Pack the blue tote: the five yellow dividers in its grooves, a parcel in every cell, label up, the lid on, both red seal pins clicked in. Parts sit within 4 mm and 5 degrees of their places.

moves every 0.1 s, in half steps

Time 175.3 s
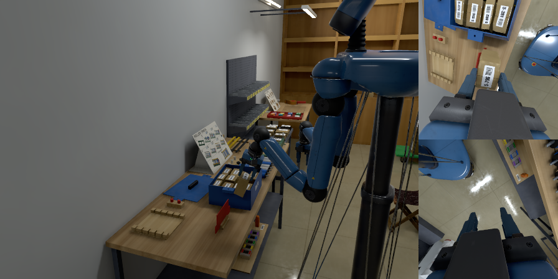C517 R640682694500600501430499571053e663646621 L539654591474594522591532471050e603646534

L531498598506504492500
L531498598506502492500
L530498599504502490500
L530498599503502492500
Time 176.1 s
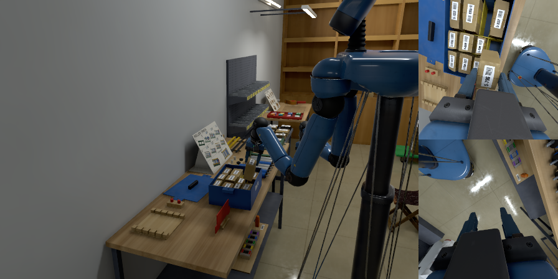C517 R640682694500600501430499571053e663646621 L552654635487596523593520469050e591640559

L516504568493502493500
L508510540493502496500
L503506517497500497500
L500500503
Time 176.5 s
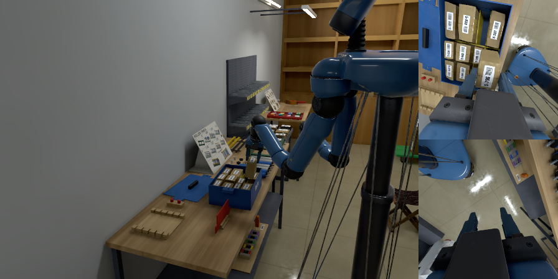C517 R640682694500600501430499571053e663646621 L554655643491598519593515468050e589636568

L499500499500500500500
hold
hold
L497512506496500496500
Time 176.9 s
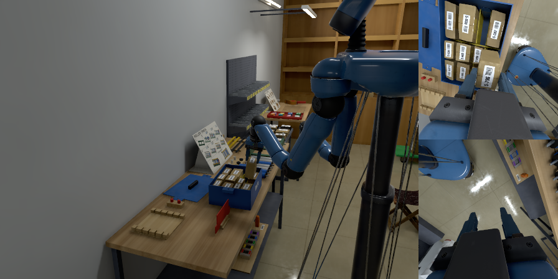C517 R640682694500600501430499571053e663646621 L553656643491598519593515468050e589636568

L494528508489500491500
L491542514485500487500
L490548515483502486500
L491546508490502490500
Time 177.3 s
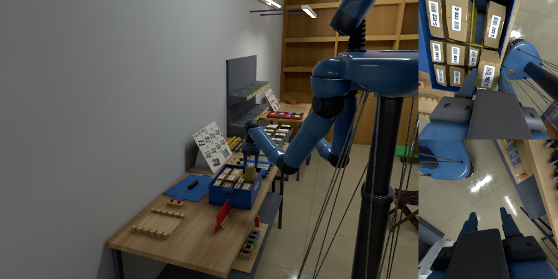C517 R640682694500600501430499571053e663646621 L551666646501600507594502466050e585633573

L494538503497500494500
L499528499
L501520499
L500514497
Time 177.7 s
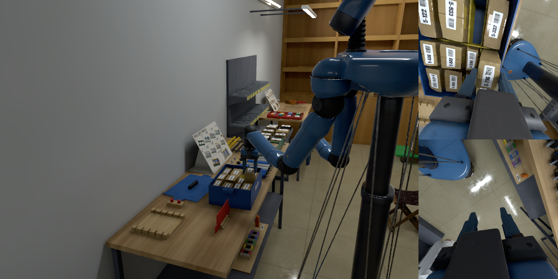C517 R640682694500600501430499571053e663646621 L551672646503600507594500466050e585633573

L499510499
L499518501496500499500
L499532504493500498500
L498542510490500498500
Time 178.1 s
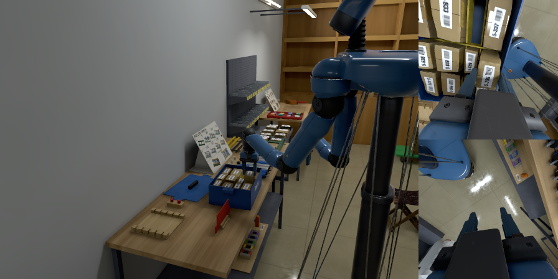C517 R640682694500600501430499571053e663646621 L551678647503600503594498466050e584632574

L497546511487500498500
L500542506
L501534501499500499503
L501520499
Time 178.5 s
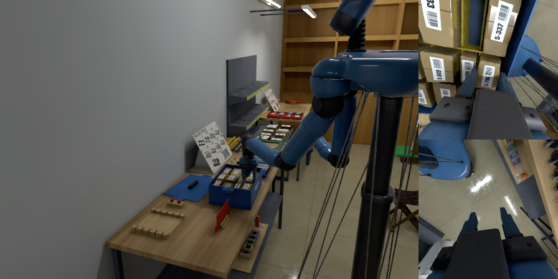C517 R640682694500600501430499571053e663646621 L550687648505600498594495466050e583630577

hold
hold
hold
hold
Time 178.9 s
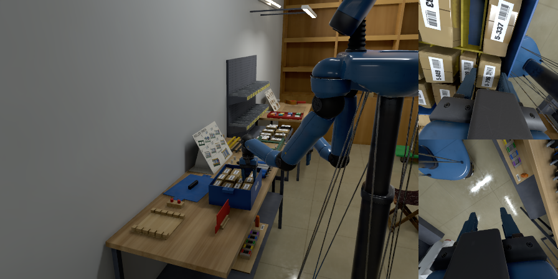C517 R640682694500600501430499571053e663646621 L550687648505600498594495466053e583630577

R501500504500500500494 L500496500
R504500524500504500500 L500472500
R508498551500506500500 L497452494
R511498578500508500500 L492466469
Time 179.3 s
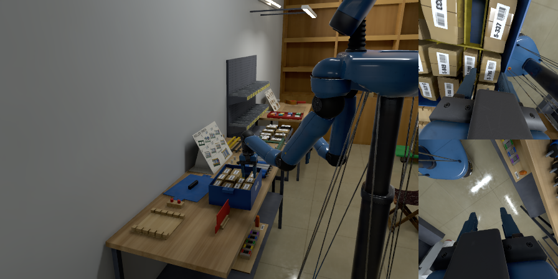C517 R641682702500600501432499574047e661646626 L550680647504600499594495466053e583630577

R514500595500512500500 L490490438499500501500
R515500602500512500500 L487500412500500503500
R515498602500512500500 L482500398
R517496601501512499500 L481500391
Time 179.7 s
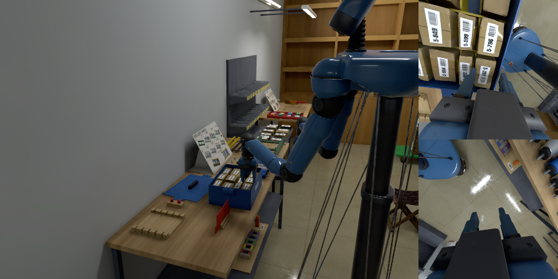C517 R644682725499600500439500580047e658643646 L547680627503600499594497466053e586638563

R517498601501512499500 L483500394
R515498602500512500500 L489502414501500501500
R515500599500512500500 L490502435501500504500
R511504578501510499500 L491500445501500504500
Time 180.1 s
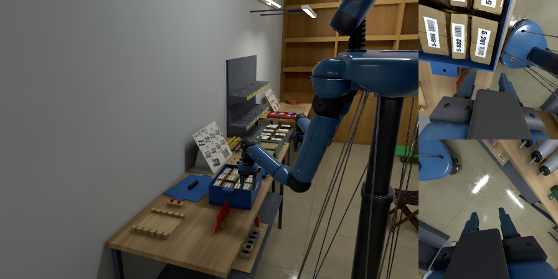C517 R647682747500600499447501585047e657635667 L544680609501600501594499466053e591643550

R508508551503506500500 L492500440
R504504524503504500500 L490502421503500503500
L486500399503500506500
L485500389
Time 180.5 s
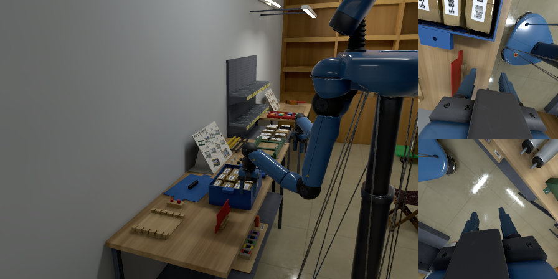C517 R648683752500600500449500586047e657631673 L542680590499600503594502466053e598646539

L483500391500500503500
L482500395497500503500
L482500395
L482500395
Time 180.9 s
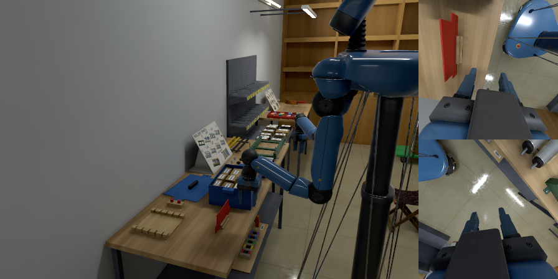C517 R648683752500600500449500586047e657632672 L538680566498600502594503466053e606646531

L480502396
L479500395496500501500
L480500399
L484500421
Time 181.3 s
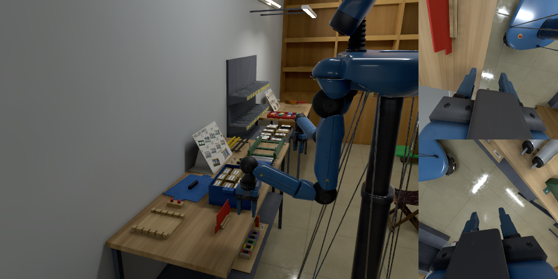C517 R648683752500600500449500586047e657632672 L534680543497600501594503466053e610646530

L488500447
L493500476
L497500494
hold
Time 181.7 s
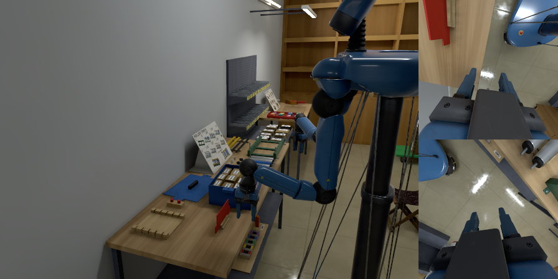C517 R648683752500600500449500586047e657632672 L533680539497600501594503466053e610646530

R500500500
hold
R500494500 L500494500
R500488500e499488501 L500488500e500488500
R500488500e500484500 L500488500e503486500
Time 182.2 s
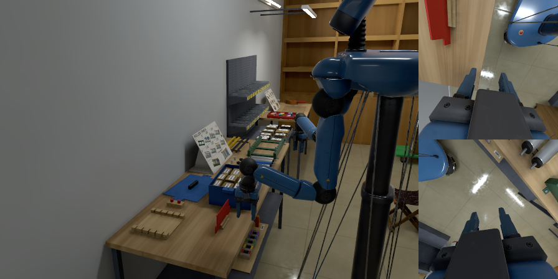C517 R648681752500600500449500586047e657631672 L533679539497600500594503466053e610645530

hold
hold
hold
hold
L499500499
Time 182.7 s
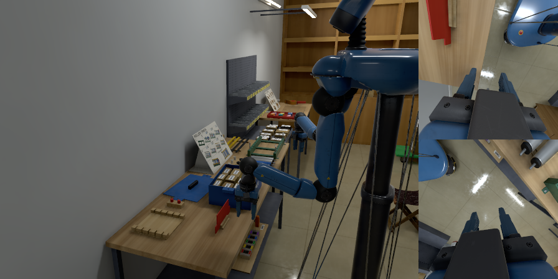C517 R648681752500600500449500586047e657630672 L533678539497600500594503466053e610644530

B501496502
B501491506
B502486509
B503481512
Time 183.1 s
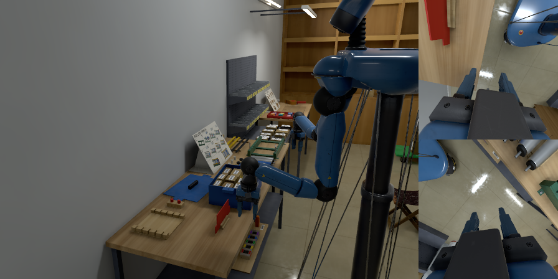C517 R646680754500600501448500585047e656630676 L534678539497600501595503468053e612644533

B504476515
B505471518
B505467521
B506463524
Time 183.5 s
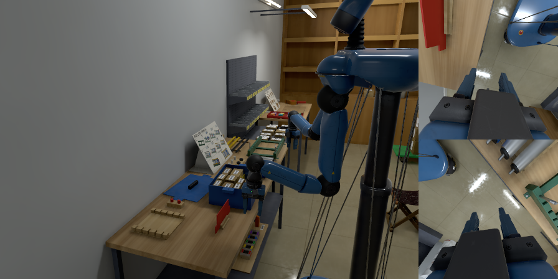C517 R639681768500600500442500582047e655630688 L542678546497600500596503474053e619644542

B507460526
B508456528
B508453530
B508450532
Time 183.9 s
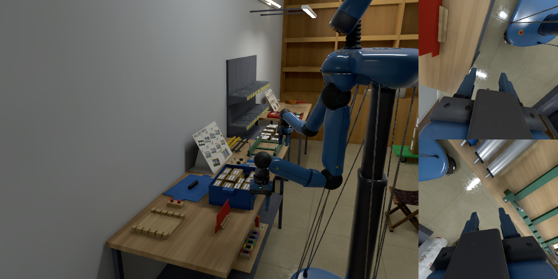C517 R628681785500600500435500576047e651630706 L551678555497600500598503483053e628644558

B509447534
B510445536
B511443537
B511441538
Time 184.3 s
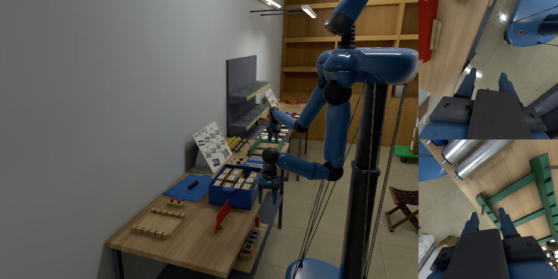C517 R612681805500600500427500568047e644630729 L562678568497600500600503494053e637644579

L499500501 B511440538
B511440538
B511439539
B511439539
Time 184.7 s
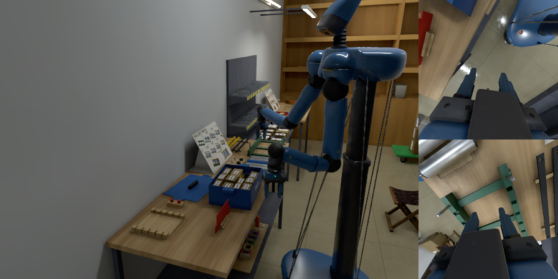C517 R592681825500600500419500559047e633630753 L571678584497600499600503506053e645644604

B510440539
B510441538
B510442537
B511444536
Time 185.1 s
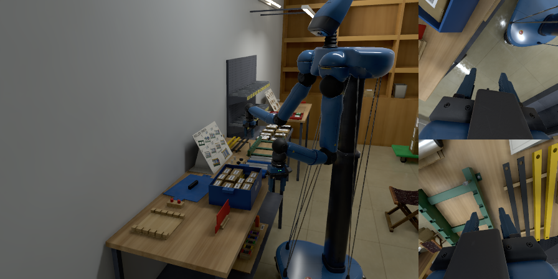C517 R571681842500600500413500549047e620630775 L579678600497600499598503518053e649644628

B510446535
B509448534
B508451532
B508454529
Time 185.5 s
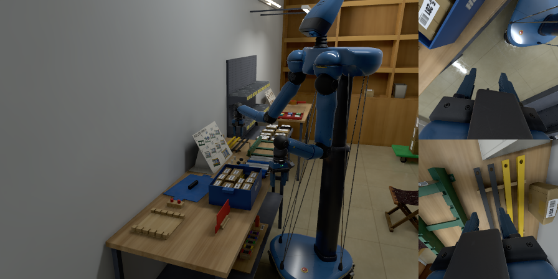C517 R551681854500600500408500540047e606630793 L583678614497600498596503528053e651644650

B507458527
B507461525
B506465523
B505469520
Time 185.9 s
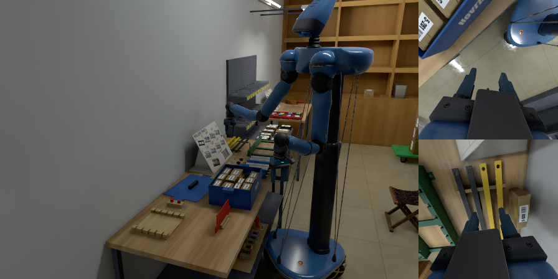C517 R537681861500600500406500533047e595630806 L586678624497600498594503534053e650644667

B504474517
B503479514
B502483511
B502488507
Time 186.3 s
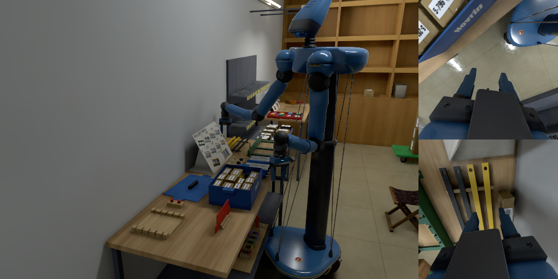C517 R527681865500600500404500529047e588630812 L587678631498600498592503539053e650644676

B501493504
hold
hold
R500498500
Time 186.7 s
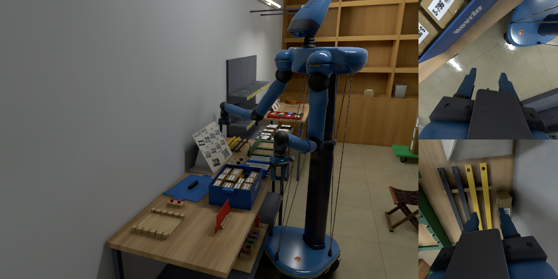C517 R526681866500600500404500528047e586630813 L587678631498600498592503539053e650644678

R491498514500502500500
R480498534500504500500
R470500549500506500500
R467502555500506500500
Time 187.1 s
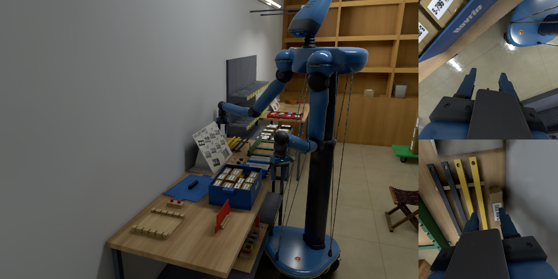C517 R521681873500600500405500532047e582624819 L587678631498600498592503539053e650644678

R474508542500504500500
R484514524500504500500
R494508508
hold
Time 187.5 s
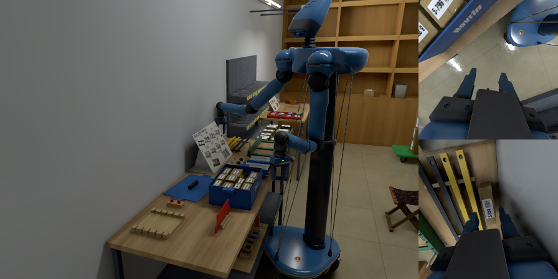C517 R518683878500600500406500534047e577618824 L587678631497600498592503539053e650644678

R499502501
hold
R499504501
R497518500500502500500
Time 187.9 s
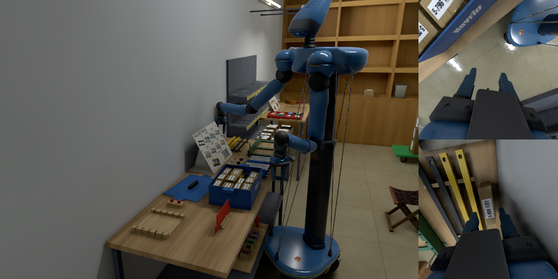C517 R518684878499600501406499534047e577618824 L587678631497600498592503539053e650644678

R499534499
R499538499497502497500
R500528500
R500518500
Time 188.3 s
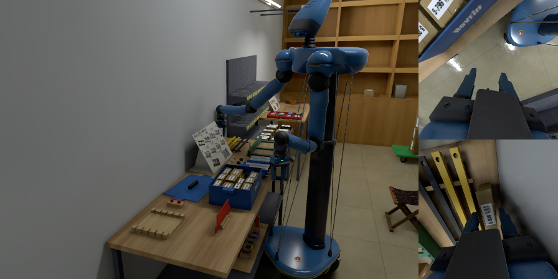C517 R518690878499600500407499536047e576617825 L587678631497600498592503539053e650644678

R500506500499500499483
hold
hold
hold
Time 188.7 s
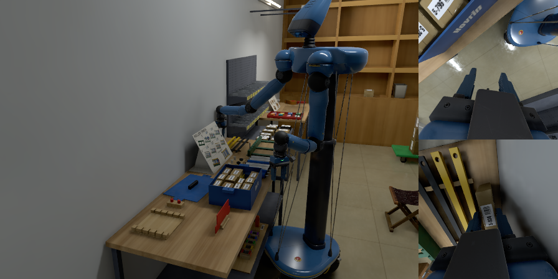C517 R518691878500600500407500536033e576617825 L587678631498600498592503539053e650644678

hold
hold
R499484501
R499460501
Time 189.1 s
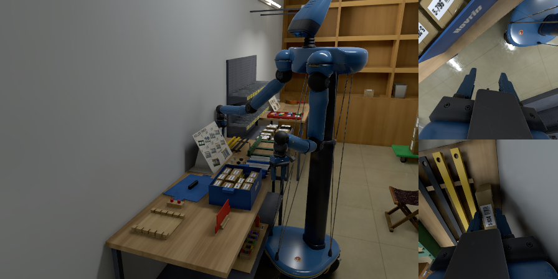C517 R518689878500600500407500536033e576617825 L587678631498600498592503539053e650644678

R499430501
R499402501
R503390497
R507390493
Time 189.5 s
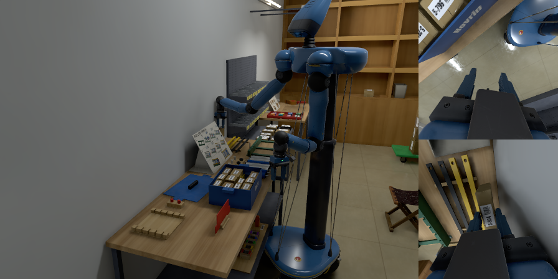C517 R518671878500600500407500536033e577618824 L587678631498600498592503539053e650644678

R520414483503498503500
R536450474508498509500
R547474465511500511500
R550478463511500511500
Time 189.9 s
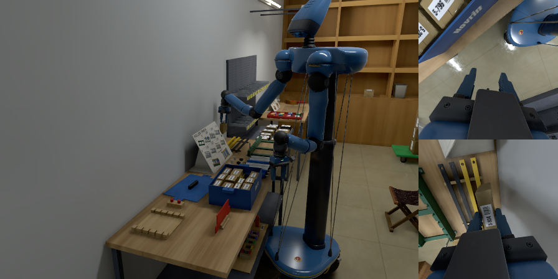C517 R525658873494600506407492535033e584626818 L587678631498600498592503539053e650644678

R552484461510500510500
R550494463508500509500
R549502461508500509500
R549502461508500509500
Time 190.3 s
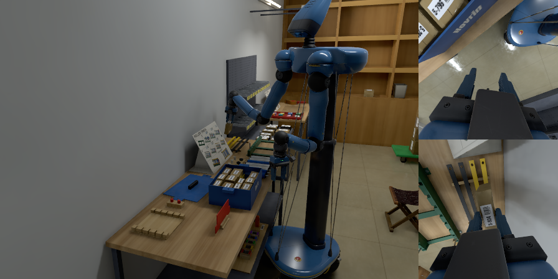C517 R537657863485598514408481534033e596636808 L587678631498600498592503539053e650644678

R544500460507500507500
R539500457504500504500
R535500452503500503500
R532500452503500503500
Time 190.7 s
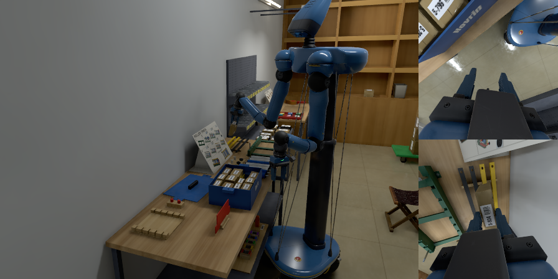C517 R546657853481597517409476533033e606641798 L587678631498600498592503539053e650644678

R526502441503500506500
R520500417500500506500
R504498401497498506500
R486498399496498507500
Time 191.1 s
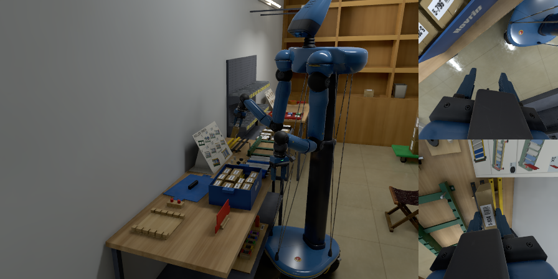C517 R549657835477596517410472532033e616644787 L587678631498600498592503539053e650644678

R475498402493498507500
R469498405491498506500
R468500406490498504500
R466498405490498504500
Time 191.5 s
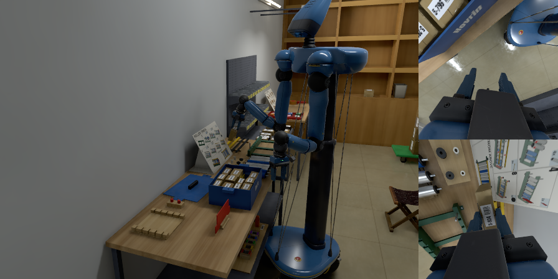C517 R542656813473596511410471533033e620644782 L587678631498600498592503539053e650644678

R466496405490498504500
R466498405490498504500
R469498405490498504500
R472498405489498503500
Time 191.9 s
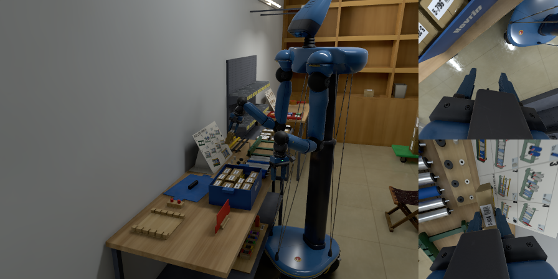C517 R536656792470595505411471534033e620644782 L587678631498600498592503539053e650644678

R475498402487498501500
R480498399489498500500
R487500401490498498500
R492500399490498498500
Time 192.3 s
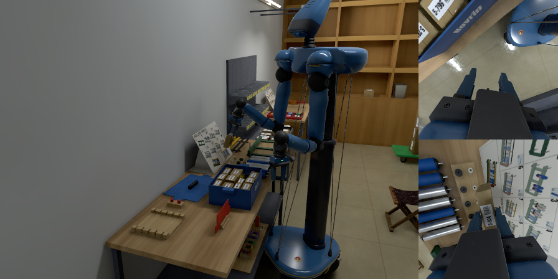C517 R533656770471596497410474535033e616644780 L587678631498600498592503539053e650644678

R497498397490498498500
R504498398490498498500
R509500400492498497500
R513502398490498496500
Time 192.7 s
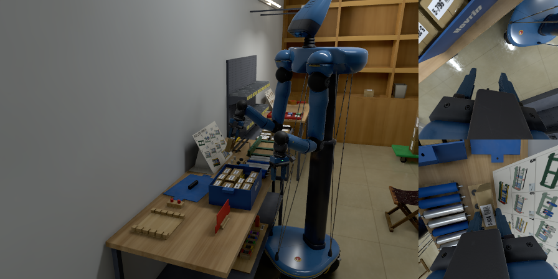C517 R534656747473596491409478535033e613644777 L587678631498600498592503539053e650644678

R517502400490500496500
R523500400492500494500
R524500399493498493500
R524500399494498494500
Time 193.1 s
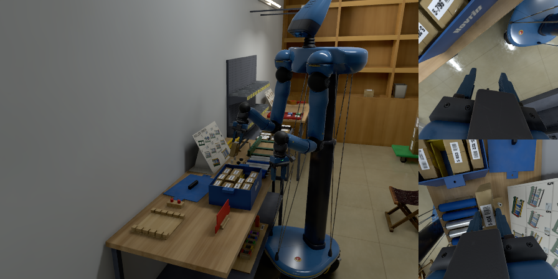C517 R540657725477596485408484536033e610643772 L587678631498600498592503539053e650644678

R521500399496498493500
R521502396497498491500
R521500396497498491500
R521500396499500490500
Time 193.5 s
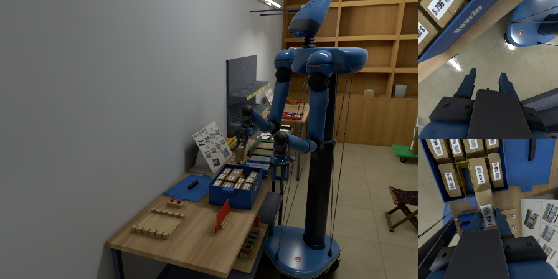C517 R545657703483597484407490535033e605641763 L587678631498600498592503539053e650644678

R521500393502500490500
R521498393504498490500
R518498407506500492500
R511498431504500493500
